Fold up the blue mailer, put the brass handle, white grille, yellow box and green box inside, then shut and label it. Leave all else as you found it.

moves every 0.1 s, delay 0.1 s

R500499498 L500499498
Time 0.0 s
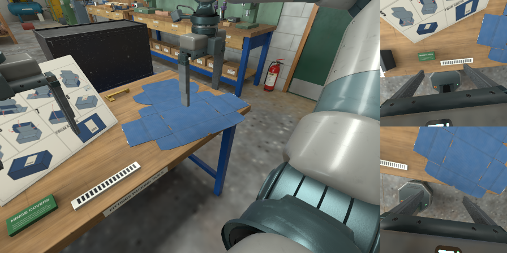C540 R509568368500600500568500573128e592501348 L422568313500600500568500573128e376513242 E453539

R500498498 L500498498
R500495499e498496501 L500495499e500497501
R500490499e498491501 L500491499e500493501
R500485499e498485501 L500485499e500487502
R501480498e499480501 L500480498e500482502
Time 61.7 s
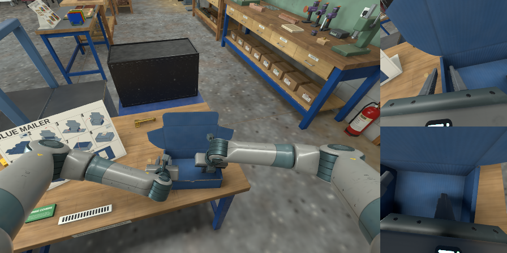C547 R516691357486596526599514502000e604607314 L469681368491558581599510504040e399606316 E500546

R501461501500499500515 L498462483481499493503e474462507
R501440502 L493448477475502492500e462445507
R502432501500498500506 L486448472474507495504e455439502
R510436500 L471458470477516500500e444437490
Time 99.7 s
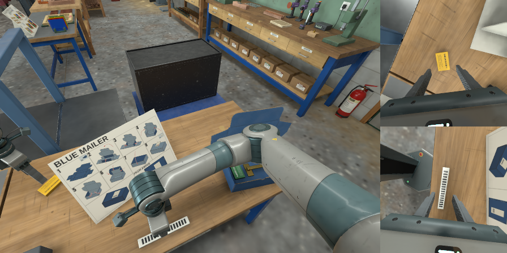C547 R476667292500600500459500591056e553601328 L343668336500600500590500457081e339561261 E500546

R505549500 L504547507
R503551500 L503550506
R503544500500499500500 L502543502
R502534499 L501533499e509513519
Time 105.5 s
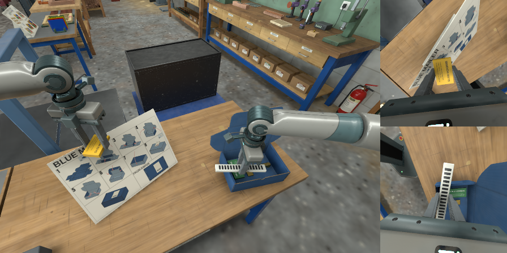C547 R551657340500600500500500600029e630577310 L426624340499600500600501495054e355546295 E500546

L536533498500494499500
hold
hold
hold
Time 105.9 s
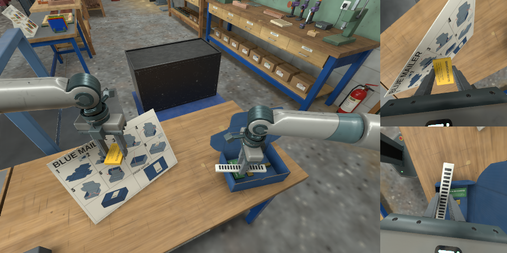C547 R551657340500600500500500600029e630577310 L435632339500600500600500500054e360550302 E500546

hold
hold
hold
hold
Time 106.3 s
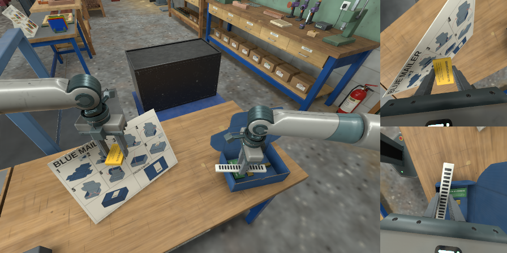C547 R551657340500600500500500600029e630577310 L435632340500600500600500500054e360550302 E500546

R500499499 L500500499
R499499499
hold
hold
hold
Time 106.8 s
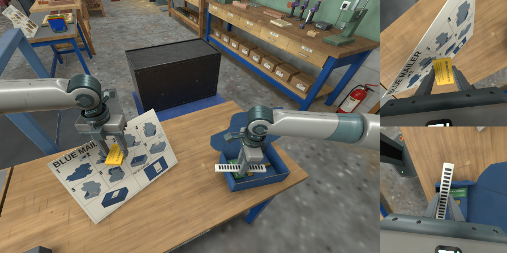C547 R551657340500600500500500600029e630577310 L435632340500600500600500500054e360550302 E500546

hold
B500495501
B499487504
B498477508
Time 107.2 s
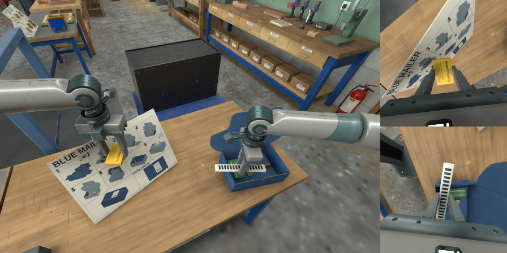C547 R552657340500600500500500600029e631577310 L435633340500600500600500500054e361550302 E500546

B497467510
B497459512
L504498499 B496452514
B496445516
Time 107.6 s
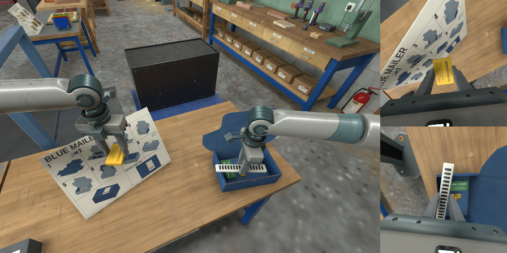C547 R552657340500600500500500600029e631577310 L435632340500600500600500500054e361550302 E500546

B496440518
B496437520
B495434521
B495432521
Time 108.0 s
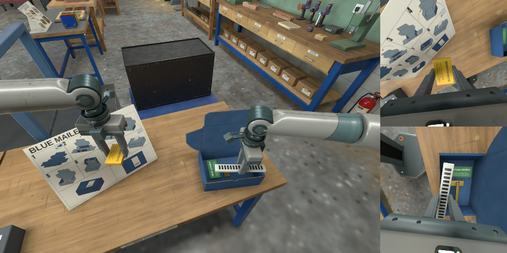C547 R551657340500600500500500600029e630577310 L435632340500600500600500500054e360551302 E500546

B495432520
B495434520
B495437519
B496441518
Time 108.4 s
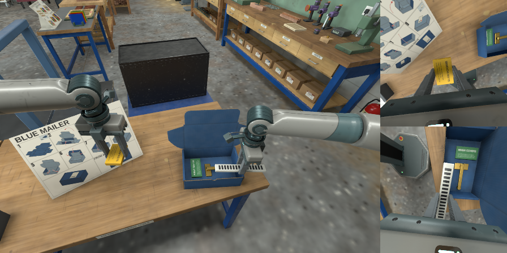C547 R551657340500600500500500600029e629577311 L434632340500600500600500500054e359551302 E500546

B496446516
B497453515
B497461512
B498469509
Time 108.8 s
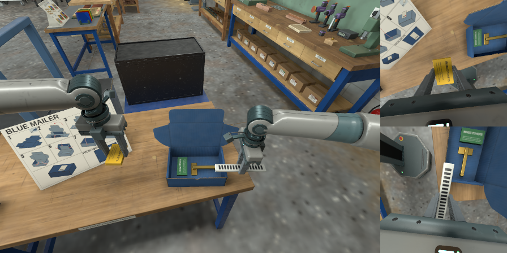C547 R551657340500600500500500600029e629577311 L434632340500600500600500500054e359551302 E500546

B498478507
B499487504
hold
hold
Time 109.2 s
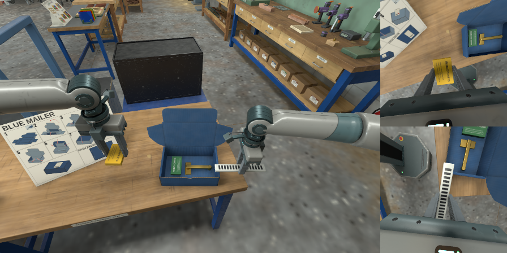C547 R550657340500600500500500600029e629577311 L434632340500600500600500500054e359551302 E500546

hold
hold
hold
hold
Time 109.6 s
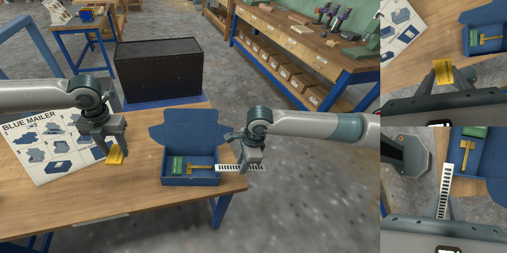C547 R551657340500600500500500600029e630577310 L435632340500600500600500500054e360551302 E500546

hold
hold
hold
R478501502
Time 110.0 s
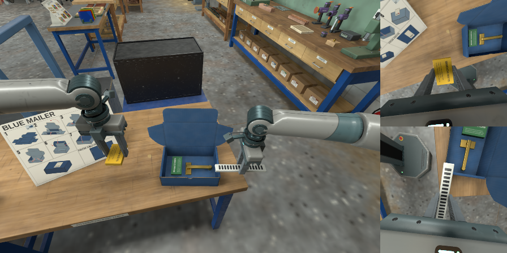C547 R551657340500600500500500600029e630577310 L435632340500600500600500500054e360550302 E500546

R457504504499500500500
R439506506
R432506507
R430506507499500500500
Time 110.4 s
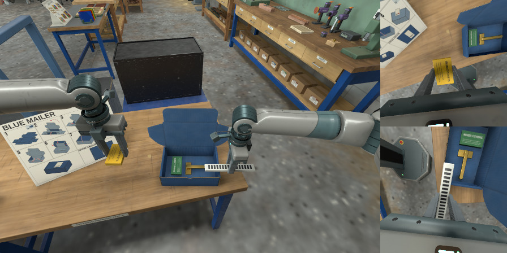C547 R535659342500600499500501600029e616581319 L435632340500600500600500500054e360550302 E500546

R429506507e434511531
R430506507499500500500
R432508507
R442516507499500500500
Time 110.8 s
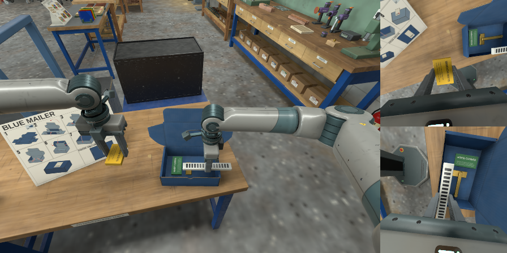C547 R513661345501600497500503600029e595584329 L435632340500600500600500500054e360550302 E500546

R454527506
R471543504
R486555503
R496556501
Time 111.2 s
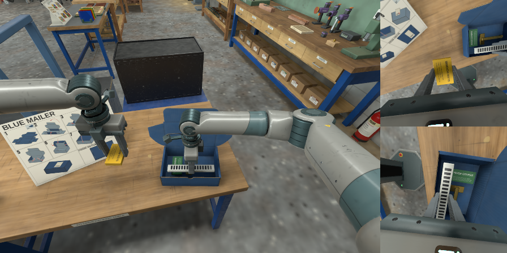C547 R501673347501600496500504600029e582592330 L435632340500600500600500500054e361550302 E500546

R501550500e491525491
R502539500501500501500
R501529499
R501518499
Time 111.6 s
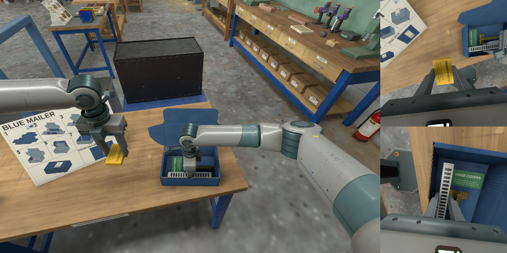C547 R501688347501600496500504600029e580599327 L435632340500600500600500500054e360550302 E500546

R501509499500500501510
R501502499500500500508
hold
hold
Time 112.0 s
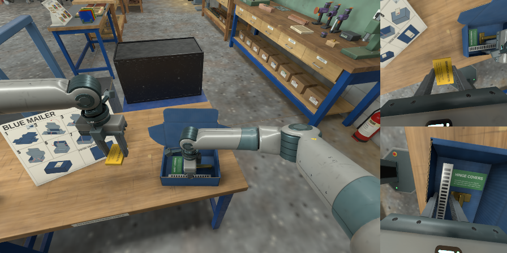C547 R500689348500600497500503600037e579600327 L435632340500600500600500500054e360551302 E500546

R501499498
R501484498
R501466498
R501447498
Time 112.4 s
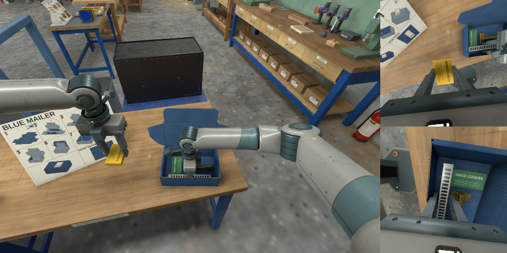C547 R501687347500600497500503600037e580599327 L435632340500600500600500500054e360550302 E500546

R502438496500501501500 L504500499
R508440493498505502500e518470508 L518509505
R516447491496510504500 L535520512
R526461488492518507500 L549528518
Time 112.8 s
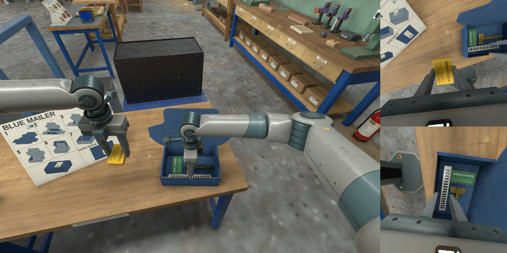C547 R502667346498600496505505600037e586589330 L439635341500600500600500500054e364552306 E500546

R534473488490525510500 L555532521
R537481489488530512500 L558533521
R535484492487532513500 L557532519e552521537
R532483496487532513500 L557532519e554522534
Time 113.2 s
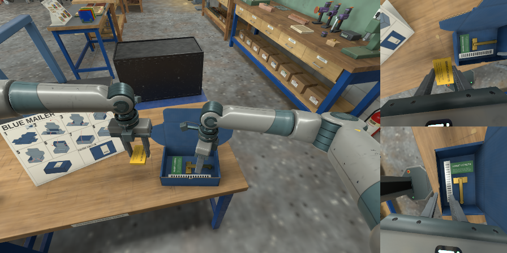C547 R511660342486598488529516594037e599588325 L454644347499600499600501500054e375557316 E500546

R529483499486532513500 L556533519e555521531
R527482504487533513500 L556533520501501499500
R525482507487533513500 L554534521
R525481511487533513500 L548537522
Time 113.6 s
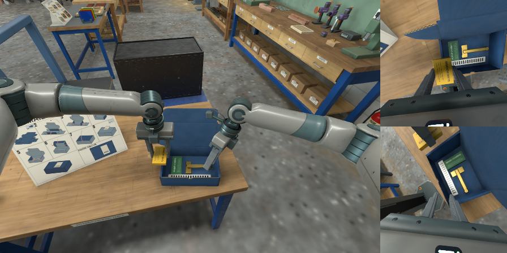C547 R521654343464592482559537572037e620590313 L474657355500600499600500500054e397566328 E500546

R525480514487533514503 L538542523
R526479517487533514500 L524550521
R528478519487533513500e534497469 L511555518e528534501
R530477522487533513500e532495469 L503553512
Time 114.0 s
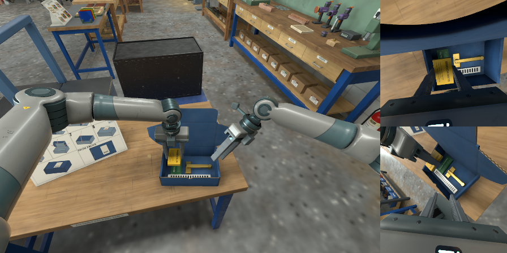C547 R529648349445582486573555540040e631590303 L484672362500600499600500499054e409576331 E500546

R532477523487532513500e530494470 L499546508
R532477524485531513500 L498536504
R529478523483528513500 L498527501
R519479520478524512500 L498516500
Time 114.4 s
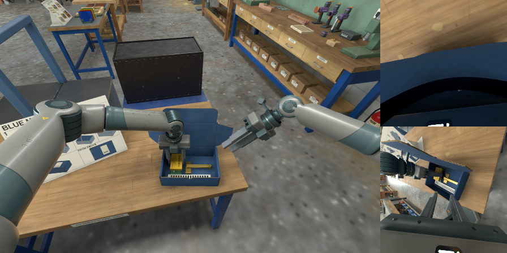C547 R540641357431572496572569504040e641588294 L484685364500600500600500499054e413583331 E500546

R507482517473519512500 L499508499501500500513
R499483515469516513500
R495483514468514513500 L498497499
R494483514468513513500 L499483498
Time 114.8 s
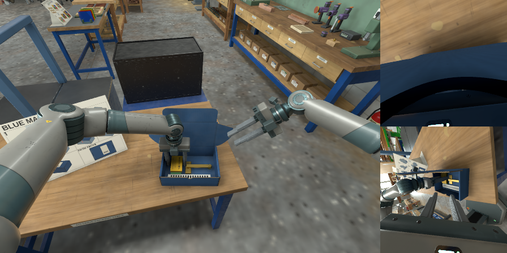C547 R541635362420559489559574467040e638590295 L484687364500600500600500499067e413585330 E500546

R495482514468513513500 L499465497
R495482514468513514500 L499449491e490471505
R495482515468514514500 L497441486500501500500e485465504
R495482515468514513500 L490440484500504499500e476464500
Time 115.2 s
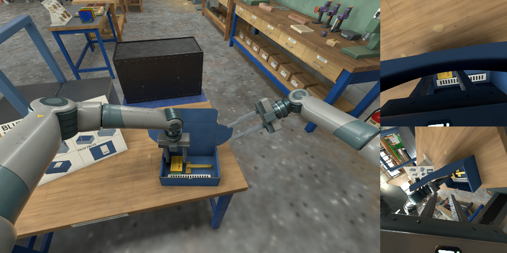C547 R540630367410541483541563434040e633594299 L484674362500600501600500499067e410577331 E500546

R495482516468514513500 L479444485501508498497e467467495
R495482517468513513500 L465450490502513496500e453469487
R494482518468513513500e482523503 L454454496503518495500e444471479
R495482518468514513500e480531499 L448457502504523494500e439473473
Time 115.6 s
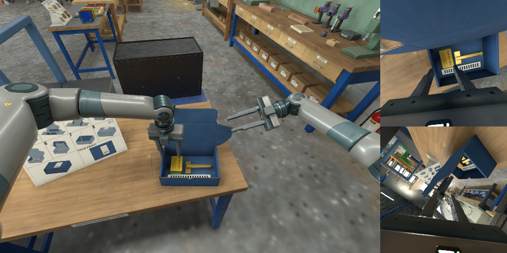C547 R539625373404523486522539411040e629597301 L475658359504600503599497487064e395566328 E500546

R496483518467514513500e481534495 L446459506505527493497e439476468
R497483518467514514500e481535493 L448460510506530492500e442479465
R498484518469513513500e480534492 L451462514507532491500e447483465
R498488513478510510500e484526493 L458465518508533490500
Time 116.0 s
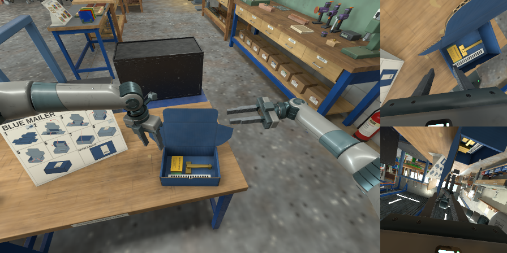C547 R538620378400507495506510401040e626605299 L461646362512599506591491461061e381560320 E500546

L464469521508534490496
L472474522508535491500
L479478523508535491497
L487483523508535491500
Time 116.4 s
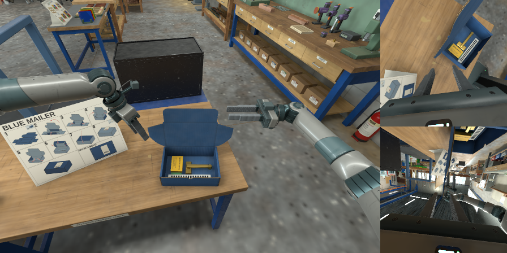C547 R538618381400500501499495400040e623612297 L449636370527596507565487425054e367557309 E500546

L493486523508535490500
L499489522509535490500
L504491520509535490496
L509493517509535490500e515511512
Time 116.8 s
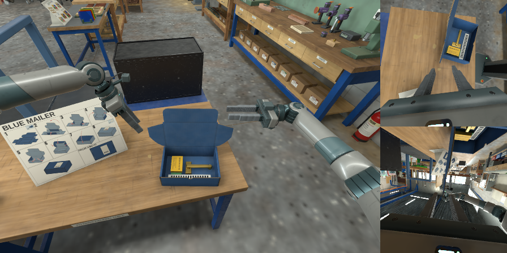C547 R538618381400500501499495400040e622612297 L447633376538592503535488407050e367560309 E500546

L511495514508533491500
L510496509506524493500
hold
hold
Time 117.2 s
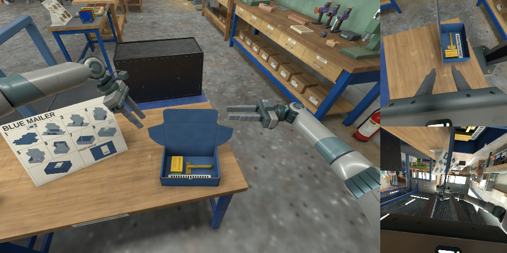C547 R538619381400500501499495400040e622612297 L450632381547588495501494400050e372564312 E500546

hold
hold
hold
R490499499500500500497
